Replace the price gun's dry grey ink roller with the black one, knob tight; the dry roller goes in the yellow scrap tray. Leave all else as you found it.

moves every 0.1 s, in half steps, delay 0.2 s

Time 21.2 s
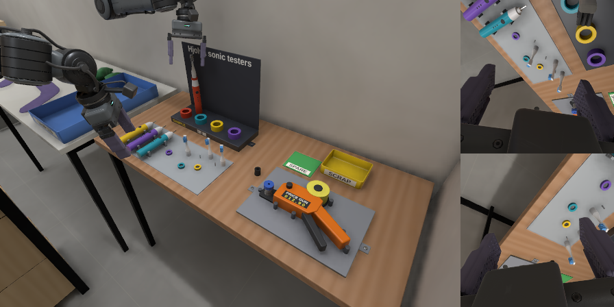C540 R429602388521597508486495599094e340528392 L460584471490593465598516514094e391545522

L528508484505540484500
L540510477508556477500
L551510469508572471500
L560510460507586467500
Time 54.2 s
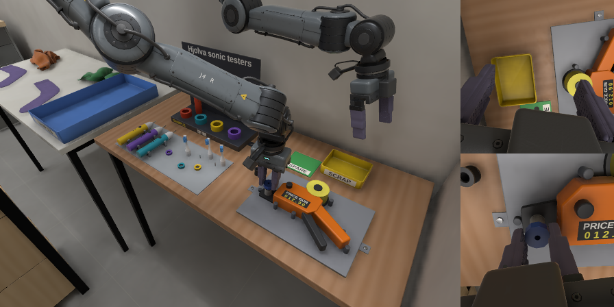C540 R521638380500600500591500458027e453534371 L584597385520595476417503444094e507544460

R500500500500392500500
R498500501498390501500
R498500501498390501500
R500500500500392500500
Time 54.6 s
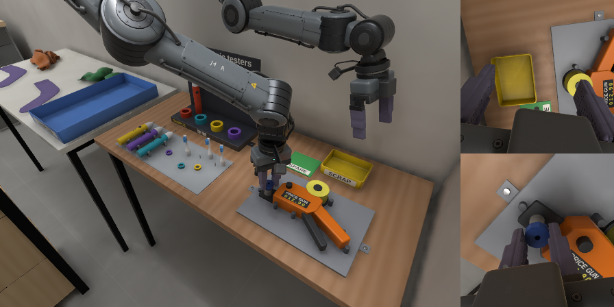C540 R521638380500600500596500529027e458529370 L584597385520595476417503444094e507544460

R500500500500392500500
R500500500498392501500
R500500500498392501500
R500500500500390500500
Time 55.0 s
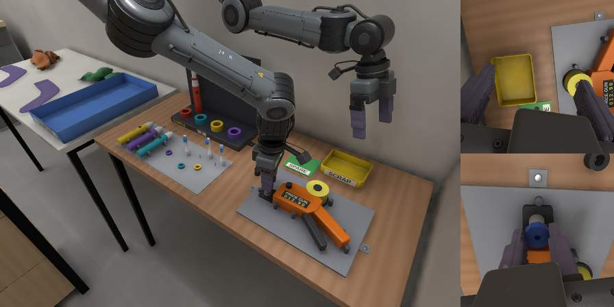C540 R521638380500600500534500594027e461526371 L584597385520595476417503444094e507544460

R500500500500390500500
R500500500499392498500
R500500500499392498500
R499500498500392500500
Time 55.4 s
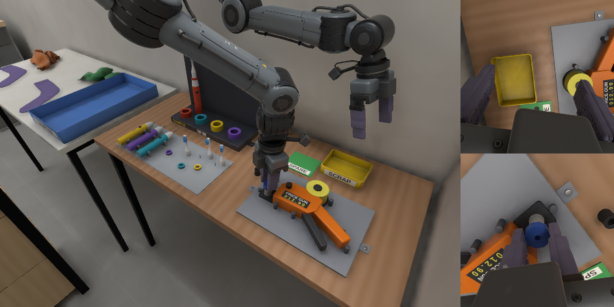C540 R521638380500600500453500588027e464522372 L584597385520595477417503444094e507544460

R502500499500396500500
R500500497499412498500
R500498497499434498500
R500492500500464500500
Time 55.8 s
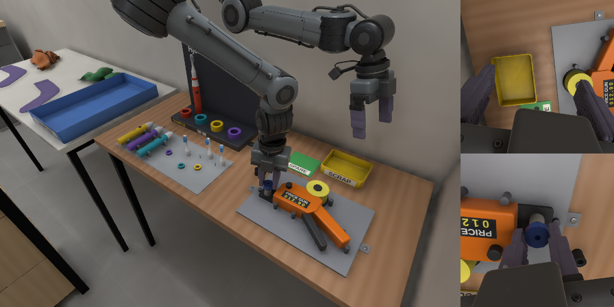C540 R522638380500600500404500528027e467518371 L584597385520595477417503444094e507544460

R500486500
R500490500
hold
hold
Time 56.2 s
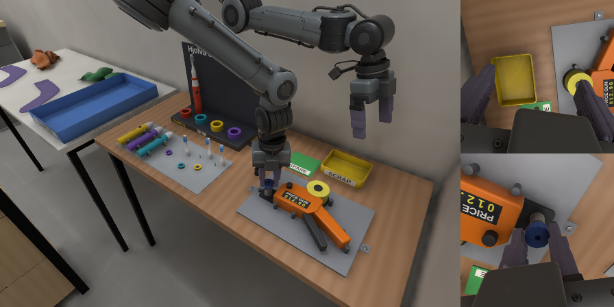C540 R521636380500600500400500505027e468515369 L584597385520595476417503444094e507544460

hold
R500498500
hold
R500500500500500500490
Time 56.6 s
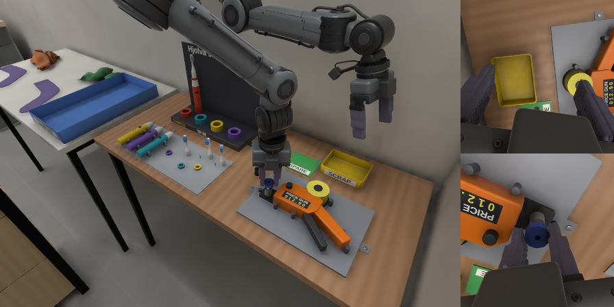C540 R521636380500600500400500505028e468515369 L584597385520595476417503444094e507544460

hold
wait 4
R500490500
R500478497
R505462486499500498500
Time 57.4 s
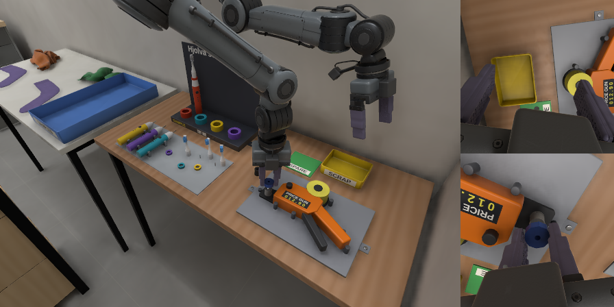C540 R521636380500600500400500505027e468515369 L584597385520595476417503444094e507544460

R511452472498500497500
R521452449497500492500
R531458429496500488500
R534462416495500486500
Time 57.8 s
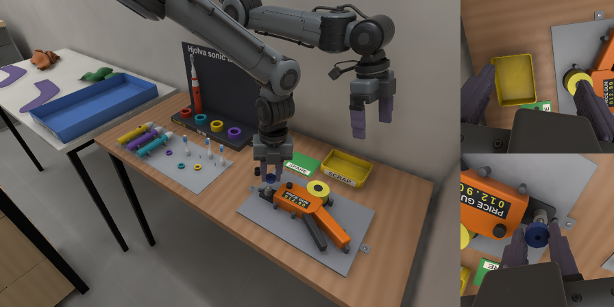C540 R523628377502600499400502505027e469509361 L584597385520595476417503444094e507544460

R535462413495500486500 L497502500500500500460
R536462415495500486500 L489506498500500500460
R536462415493500488500 L476514498500500500460
R534462416493500488500 L455526497
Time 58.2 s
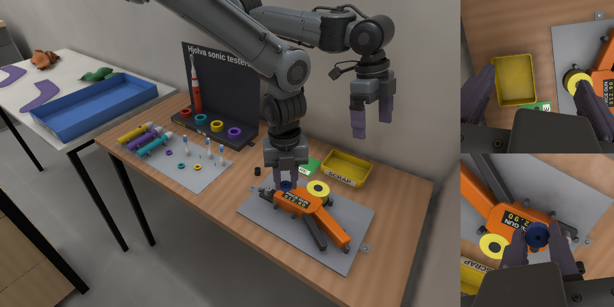C540 R530620360511599495401511505027e467501352 L584597385520595476417503444094e507544460

R534462416495500486500 L436538495497500500460
R529468425495500486500 L420548493497500500465
R524474439494500489500 L412554494498500501500
R517482460495500494500 L410554493498500501500
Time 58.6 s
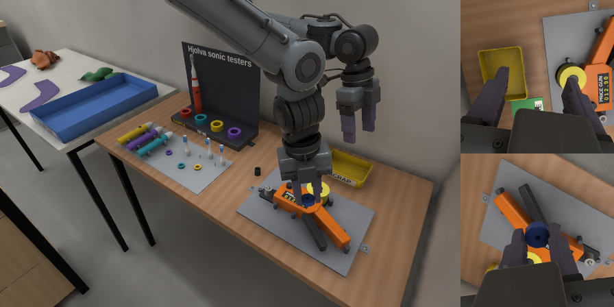C540 R538611341521597491402521504027e465496346 L575602384520595476417503444057e501548463

R512486473 L407554493497502500500
R506494488499500498500 L405556494
L407556493497500500500
L408554492496500501500
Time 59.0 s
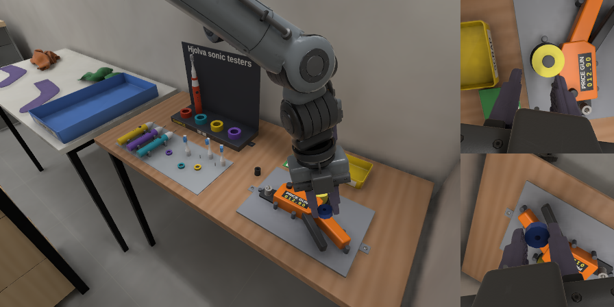C540 R542606331526596488404527503027e464495344 L555614382520595474417502445036e490553469

L410554493
L418548494
L431540495498500501500
L449528496
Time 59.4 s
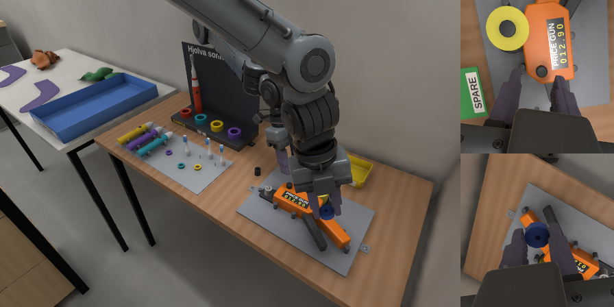C540 R542606331527596488404527503027e464495344 L537625381519594472417501445036e481555473

L466520498
L486508498
L496502498
hold
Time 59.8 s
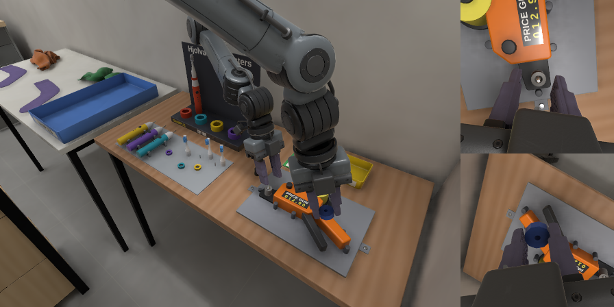C540 R542606331527596488404527503027e464495344 L522633380519594472417500444036e477556475

hold
L500512500
L500524497
L500534497
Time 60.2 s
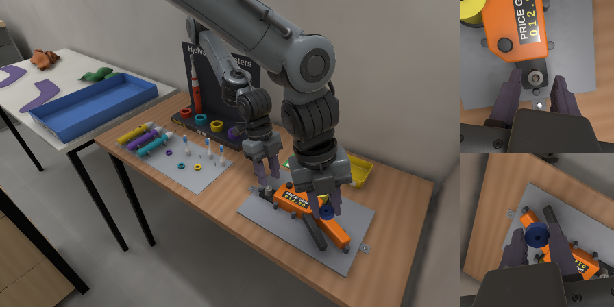C540 R542606331527596488404527503027e464495344 L522633379519594472417500445036e477556474

L502542499
L500540500
L500528500
L500514500
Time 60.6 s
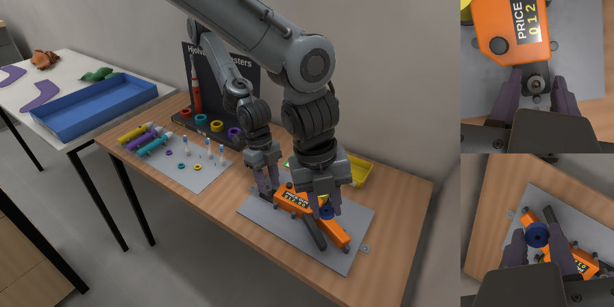C540 R542606331527596488404527503027e464495344 L522642379519594472417500445036e478555471

hold
hold
L498500501500500500481
hold
hold
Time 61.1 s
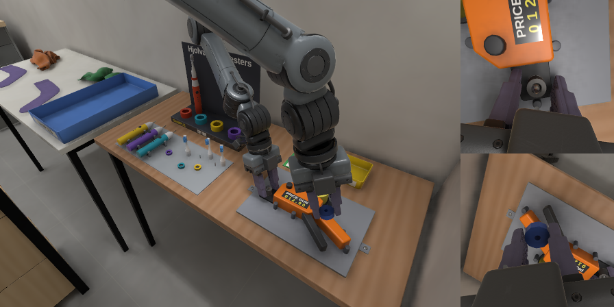C540 R542606331527596488404527503027e464495344 L522645379519594471417500445036e479555470

hold
hold
hold
hold
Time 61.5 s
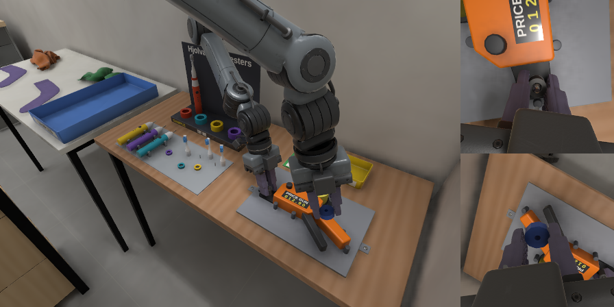C540 R542606331527596488404527503027e464495344 L522645379519594471417500445020e478555470

hold
L500488500
L500474500
L502456499
L504442499
L518444507499494498500
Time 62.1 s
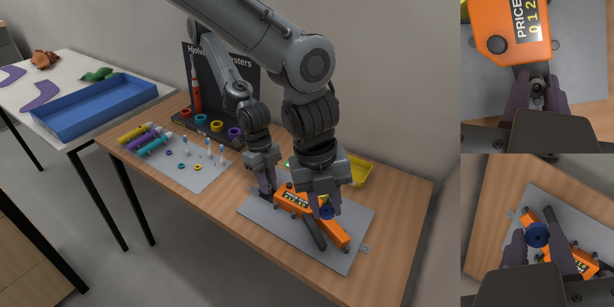C540 R542606331527596488404527503027e464495344 L522642379519594471417500445020e478555471

L536460518500486497500
R500500500 L559480525500476497500
L575494529500470497500
L581502534500468497500
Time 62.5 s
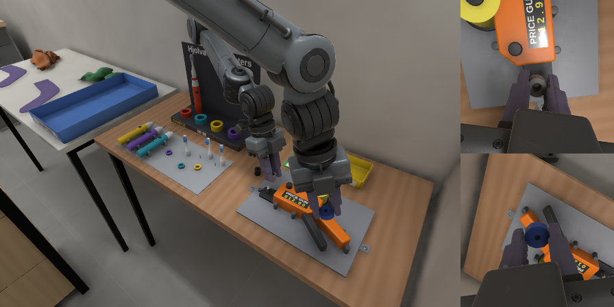C540 R542606331527596488404527503027e464495344 L526631381521594472420501440020e478556475

L582504536499468496500
L583504537498468494500
L584504534498468494500
L584502534498468494500
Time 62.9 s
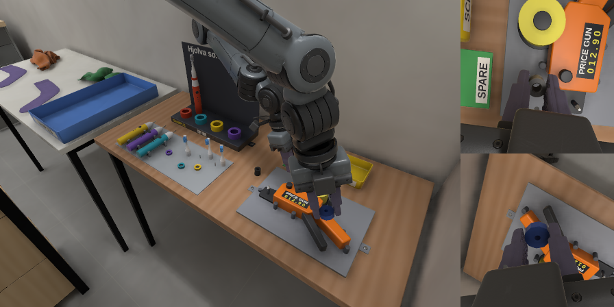C540 R542606331527596488404527503027e464495344 L540630387528593477434502425020e482556474

L584500534497468492500
L582502536497468492500
L579504535495470494500
L574502532494472492500
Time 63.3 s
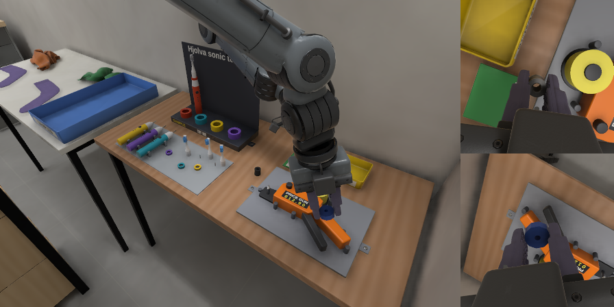C540 R542606331527596488404527503027e464495344 L562631396538591484457503410020e488554472

L565504529496474491500
L552510523495480494500
L540514517496486495500
L523520510499492498500
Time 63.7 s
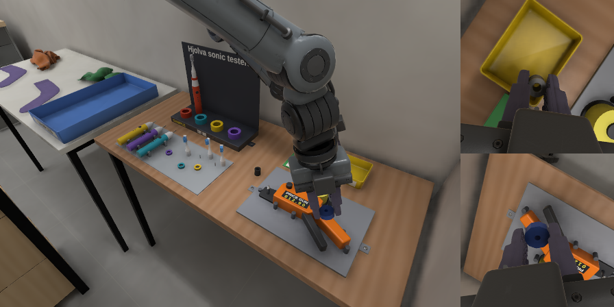C540 R542606331527596488404527503027e464495344 L578632403546588490477501403020e495552468

L507522502
L500514500
L498506501
hold
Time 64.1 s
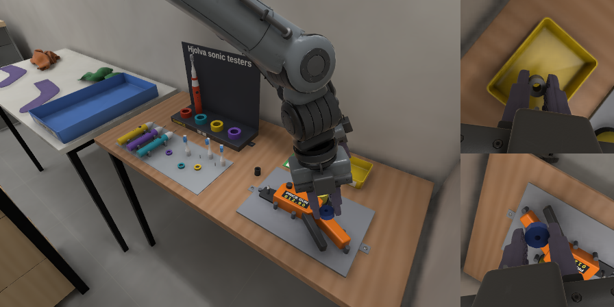C540 R542606331527596488404527503027e464495344 L584636406548587492484500401020e499549465

hold
hold
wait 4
L500510497
L502522496
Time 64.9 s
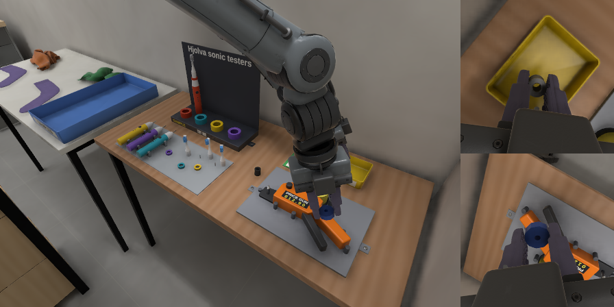C540 R542606331527596488404527503027e464495344 L583637406548587492484500401020e499549465

L502532496
L502536499
L500534500
L500528500500500500516
